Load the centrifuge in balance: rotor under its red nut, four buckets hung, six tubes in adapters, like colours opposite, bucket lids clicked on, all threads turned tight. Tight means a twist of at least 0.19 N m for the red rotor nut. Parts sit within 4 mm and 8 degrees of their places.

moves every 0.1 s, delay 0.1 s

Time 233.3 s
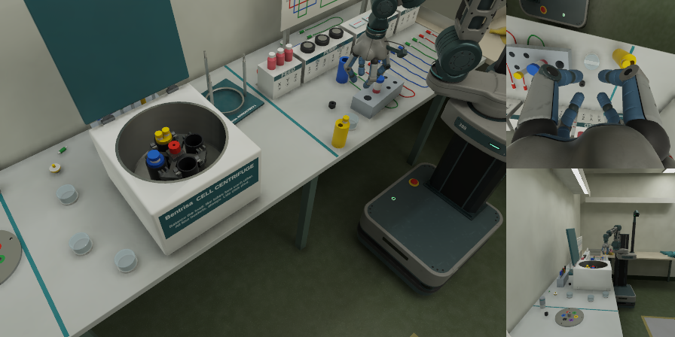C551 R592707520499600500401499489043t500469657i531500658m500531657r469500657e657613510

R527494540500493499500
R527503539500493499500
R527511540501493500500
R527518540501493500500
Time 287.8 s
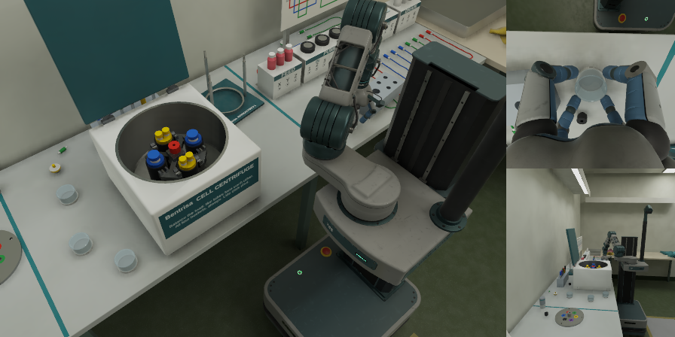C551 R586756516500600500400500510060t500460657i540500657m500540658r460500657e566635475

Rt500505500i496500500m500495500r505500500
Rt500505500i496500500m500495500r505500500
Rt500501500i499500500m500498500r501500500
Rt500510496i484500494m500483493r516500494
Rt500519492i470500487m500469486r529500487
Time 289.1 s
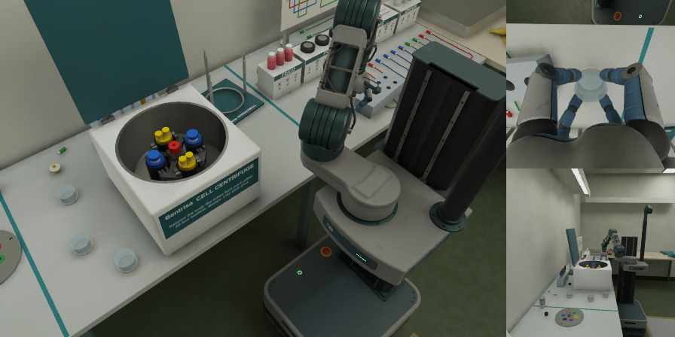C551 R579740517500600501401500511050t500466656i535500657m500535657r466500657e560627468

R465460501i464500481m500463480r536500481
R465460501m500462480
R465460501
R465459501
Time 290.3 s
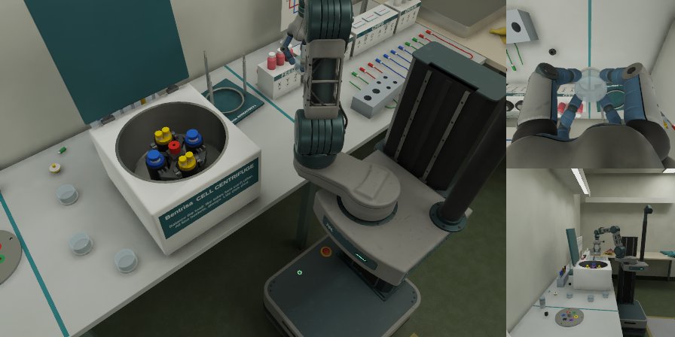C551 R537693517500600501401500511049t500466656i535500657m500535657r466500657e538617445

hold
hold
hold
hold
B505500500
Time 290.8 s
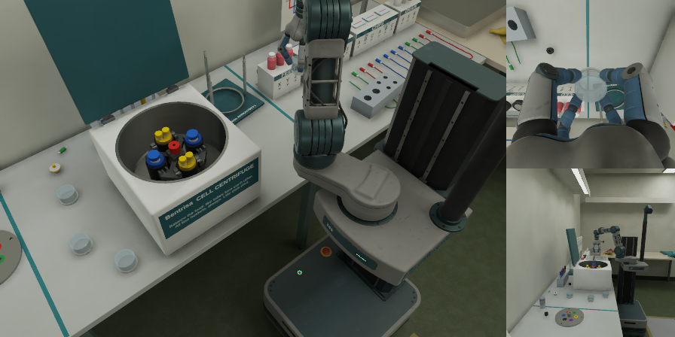C551 R536693517500600500401500511049t500466656i535500657m500535657r466500657e538617445

B514500500
B524500500
B534500500
B542500500
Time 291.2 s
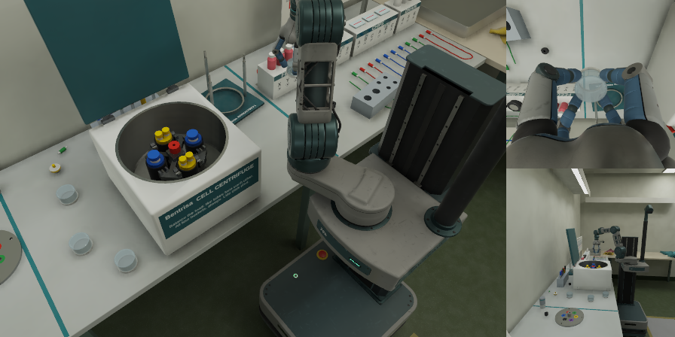C551 R530693512500600500401500511049t500466656i535500657m500535657r466500657e533617442

B549500500
B556500501
B561500501
B564500500
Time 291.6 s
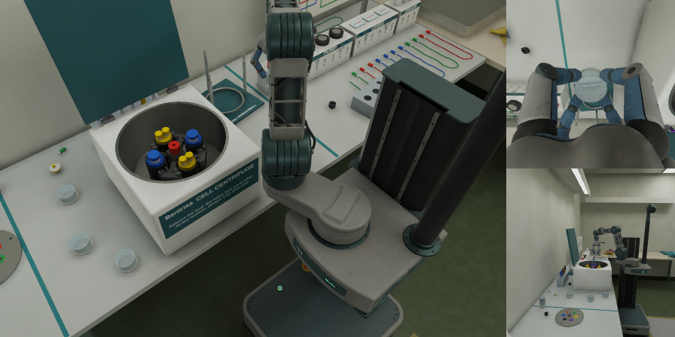C551 R512693498500600500401500511049t500466656i535500657m500535657r466500657e517617429

B566500500
B567500500
B566500500
B564500500
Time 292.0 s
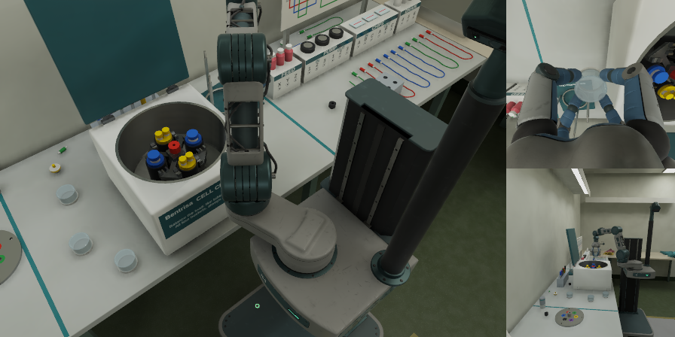C551 R489693480500600500401500510049t500466656i535500657m500535657r466500657e494617411

B559500500
B553500500
R501500501 B547500500
B540500500
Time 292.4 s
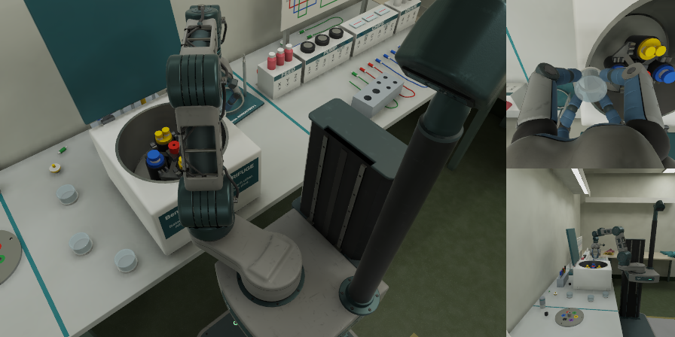C551 R469693464500600500401500510049t500466656i535500657m500535657r466500657e473617394

B530500500
B520500500
B511500500
hold
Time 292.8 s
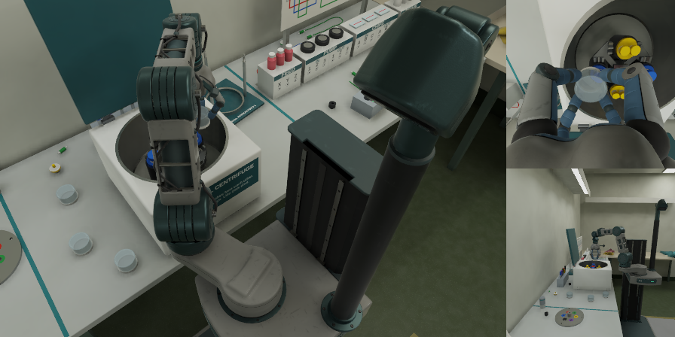C551 R459693457500600500401500510049t500466656i535500657m500535657r466500657e462617386

hold
hold
hold
hold
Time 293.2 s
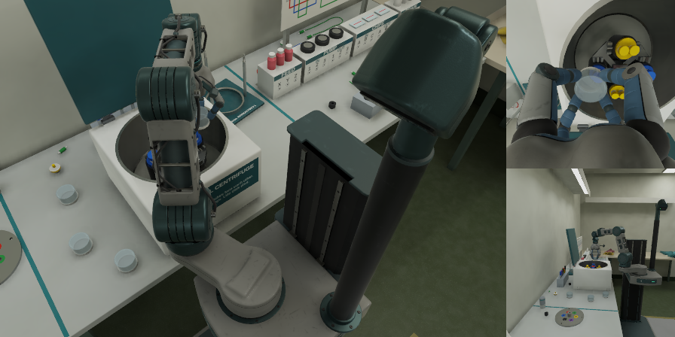C551 R459693456500600500401500510049t500466656i535500657m500535657r466500657e461617385

R498493500
R496489500
R491496500
R487508499
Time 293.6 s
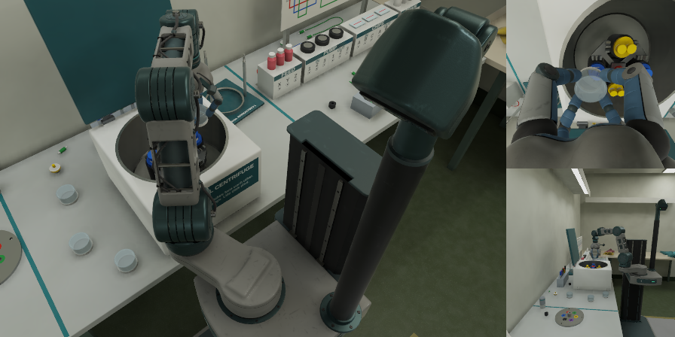C551 R458691456500600500401500511049t500466656i535500657m500535657r466500657e461617385

R486516499
R489519500
R494519500
R498518500
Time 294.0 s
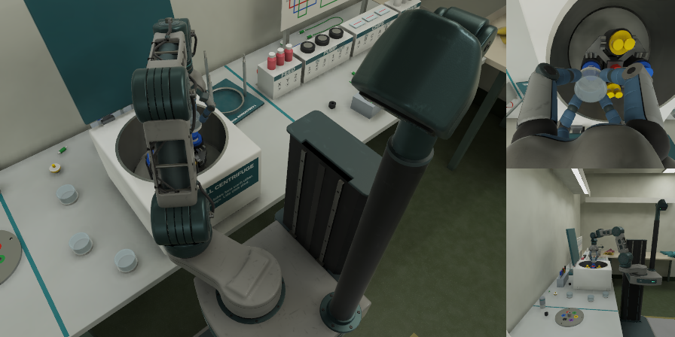C551 R453697456500600500401500510049t500466656i535500657m500535657r466500657e459617386

R500511500
R500504500
hold
hold
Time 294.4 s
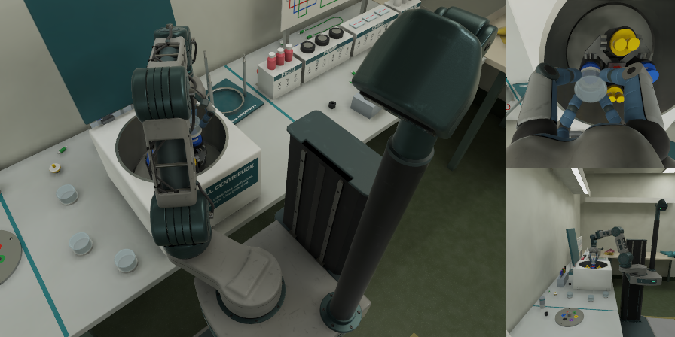C551 R453702456500600500401500510049t500466656i535500657m500535657r466500657e459618387

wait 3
R501500499
R501502498
R501504498
R500505499
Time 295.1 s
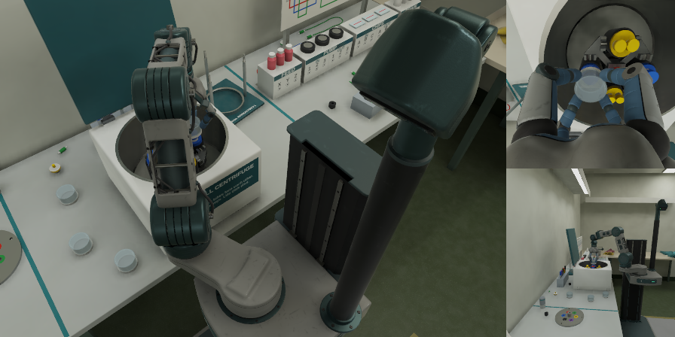C551 R453702456500600500401500510049t500466656i535500657m500535657r466500657e459618386

R500505500
R500505500
R500506499
R500506499
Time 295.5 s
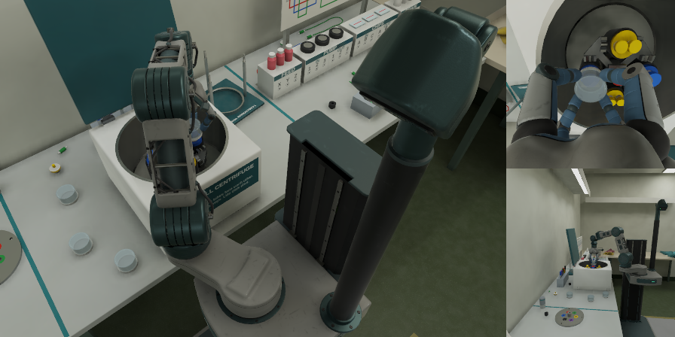C551 R453705456500600500401500510049t500466656i535500657m500535657r466500657e459618387

R500505500
R500505500
R500505500
R500505500
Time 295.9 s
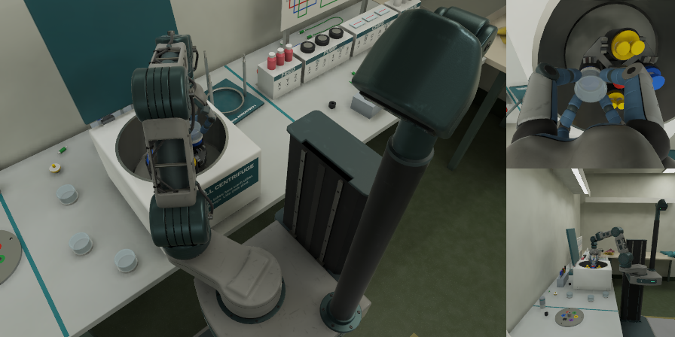C551 R453707456500600500401500510049t500466656i535500657m500535657r466500657e458618387

R500505500
R500505500
R500505500i464501481m500462479r536501480
R500505500i464501481r536501480
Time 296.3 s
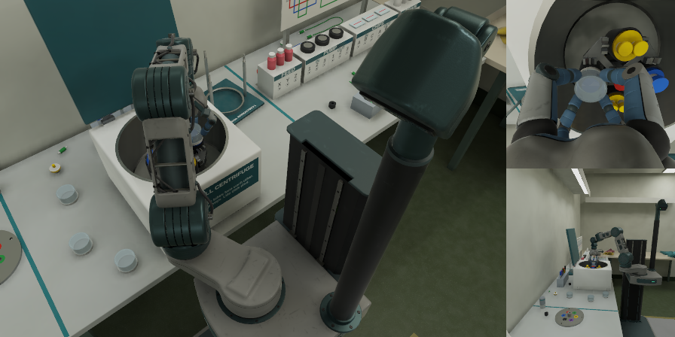C551 R453709456500600500401500510049t500466656i535500657m500535657r466500657e458619388

R500505500i464501481r536501480
R500505500i464501481r536501480
R500506499i463501481r537501481
R500506499i463501480r537501480
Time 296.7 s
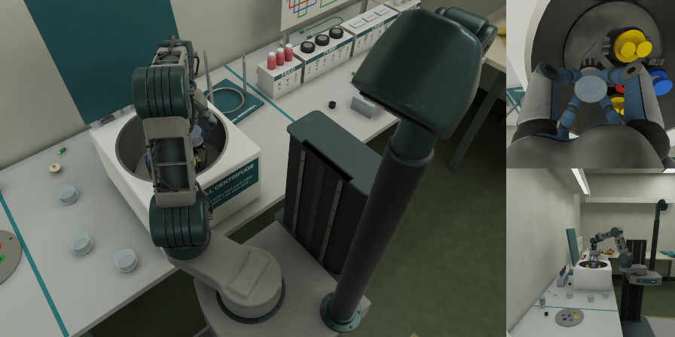C551 R453711456500600500401500510049t500466656i535500657m500534657r466500656e458619389

R500508499i463501480r537501480
R500510499i463501480r537501480
R500511499t500525488
hold
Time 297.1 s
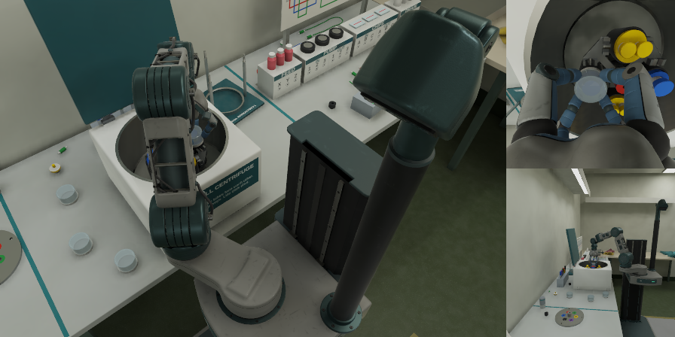C551 R453711456500600501401500510049t500466656i534500656m500534657r466500657e458619389

R499500500i462500479m500461478r538500479
hold
R500501500500500500500
hold
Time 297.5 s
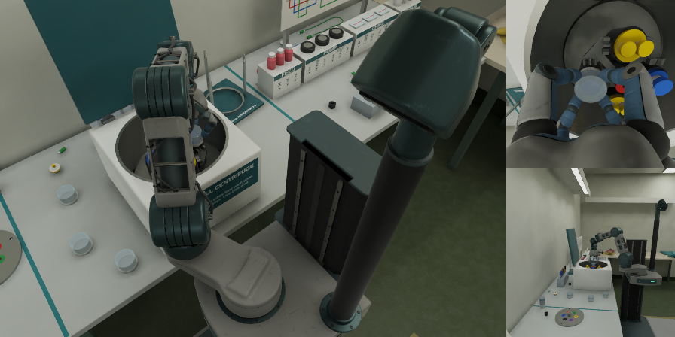C551 R453711456500600501401500511049t500466656i534500656m500534657r466500657e458619389

hold
hold
R500501499t500513496i479500492m500479492r521500492
Rt500499500i501500500m500499500r501500500
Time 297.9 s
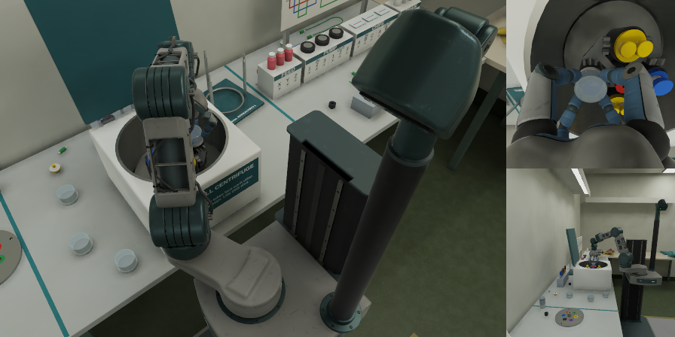C551 R453711456500600501401499511049t500466656i534500656m500534657r466500657e458619388

Rt500498500i502500500m500502500r498500500
Rt500496500i504500500m500504500r496500500
Rt500494500i506500500m500507500r494500500
Rt500493501i506500500m500507500r493500500
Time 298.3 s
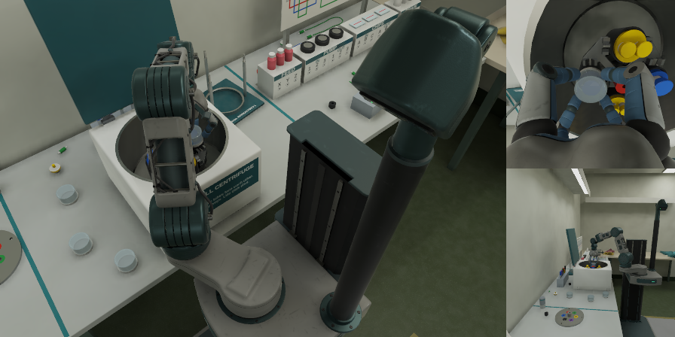C551 R453711456500600501401500511057t500462656i538500657m500538657r462500657e458619388

R500500500t500496501m500505500
Ri502500501m500502500
Rr499500500
R500499500
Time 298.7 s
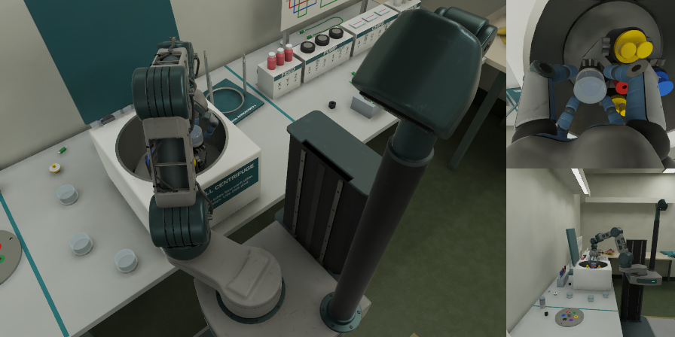C551 R453711456500600501401500511068t500457657i543500657m500544657r456500657e458619389

R500489500
R500477500t500496500i504500500m500503500r497500500
R498472497t500493500i506500500m500506500r494500500
R496474492499501500500t500494500
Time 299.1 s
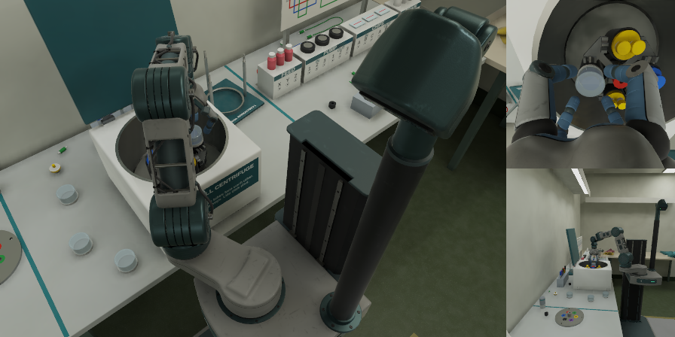C551 R453705456500600501401500511071t500455657i545500658m500545657r455500657e458618387

R489481481
R482489469
R476493459
R473494455
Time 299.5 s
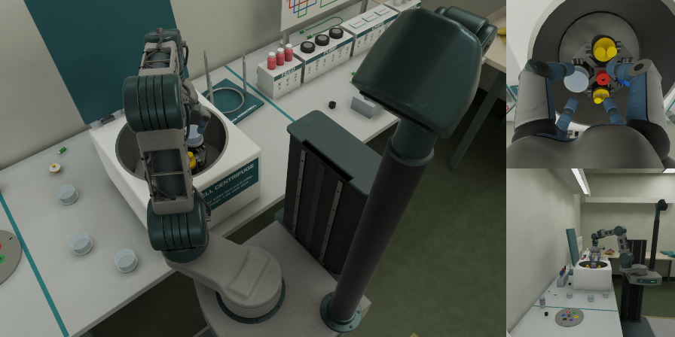C551 R447698446500600500401500511079t500451657i549500658m500549657r451500657e457616378

R473495454
R473497453
R473498453
R472498453
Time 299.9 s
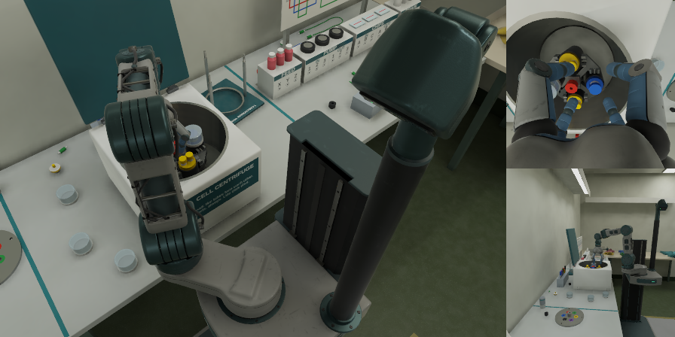C551 R436696426500600501401500511080t500451657i549500658m500549657r451500657e455614360

R472499453
R473500453
R473503454
R473506454
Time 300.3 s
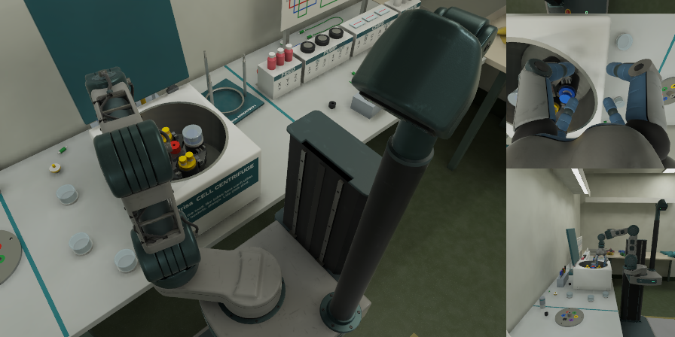C551 R424696406500600501401500512080t500451657i549500658m500549657r451500657e455613345

R474511458
R477517463
R482528470
R486539476
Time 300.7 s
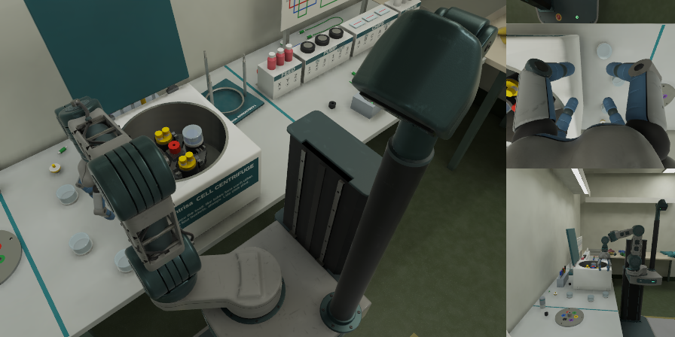C551 R414702389500600500401500512080t500451657i549500658m500549657r451500657e456613336

R490546482
R492550487
R494552490
R495553491
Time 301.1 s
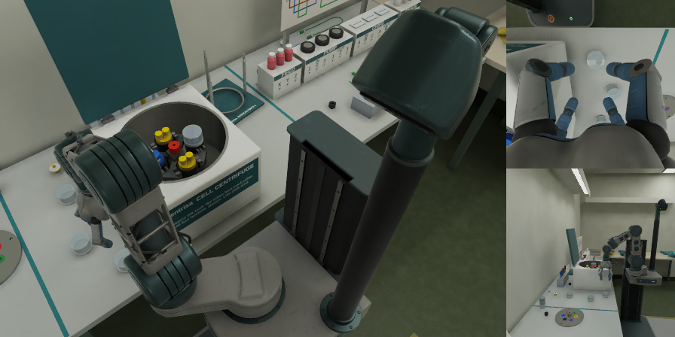C551 R410722381500600500401500511080t500451657i549500658m500549657r451500657e451613339

R496552492
R496549494
R497540496
R499530499
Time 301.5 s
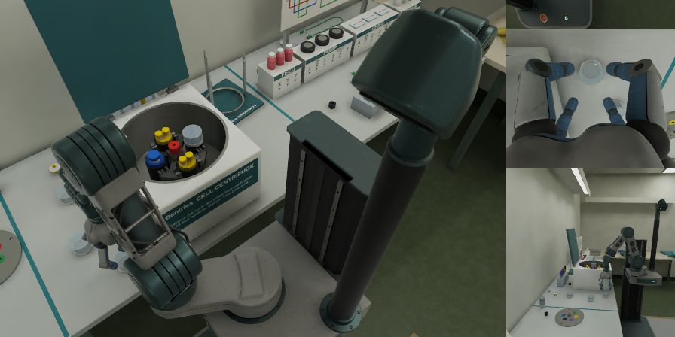C551 R408744378500600499401500511080t500451657i549500658m500549657r451500657e438618350

R500516500
hold
R501500500
hold
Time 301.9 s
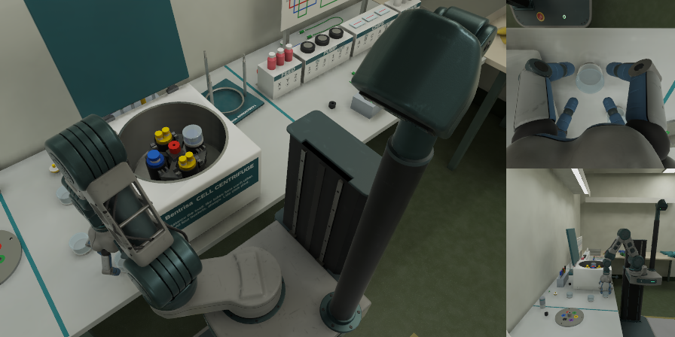C551 R407750378500600500401500511080t500451657i549500658m500549657r451500657e432621355

hold
hold
R500500500
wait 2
R500501500t500505500i495500500m500495500r504500500
R500503499
R500505499500499500500t500505500i495500500m500495500r504500501
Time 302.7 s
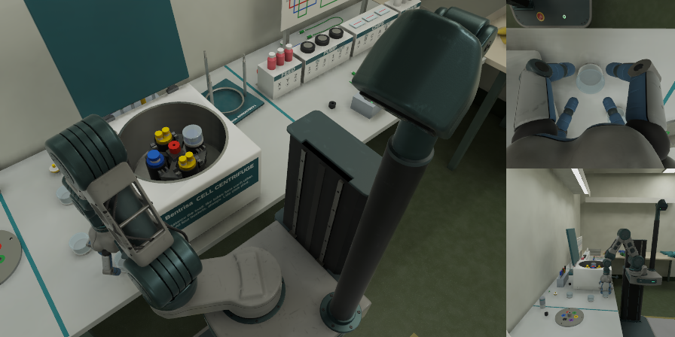C551 R408750378500600500401500511076t500453657i547500658m500548657r452500657e432621355

R500505500t500504500i496500500m500496500r504500500
R501504500t500501500m500498500r501500500
R500504500t500507498i488500497m500489497r511500497
R500505500t500501500i497500500m500497500r503500500
